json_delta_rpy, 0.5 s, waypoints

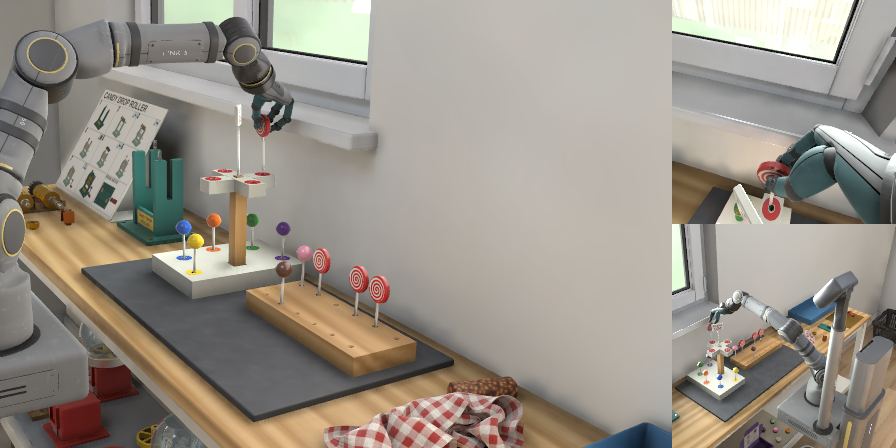R 612 175 312, 4 56 -83, 98 -16 -6, 9, tips 13 25 105, 17 44 106, 4 48 105. Base. Camera -175 -1154 546, 56 78 -26, 82 -57 5

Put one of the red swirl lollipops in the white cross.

{"arm": {"position": {"x": -0.3, "y": 0.4, "z": -21.0}, "rotation": {"roll": -1.7, "pitch": 0.8, "yaw": 0.0}, "grip": 0.00, "thumb": {"thumb_x": 1.4, "thumb_y": 5.1, "thumb_z": -1.0}, "index": {"index_x": 0.0, "index_y": -0.3, "index_z": -1.5}, "middle": {"middle_x": 0.0, "middle_y": 0.5, "middle_z": -0.2}}, "base": {"forward": 0.1, "left": 0.0, "turn_left": 0.0}}
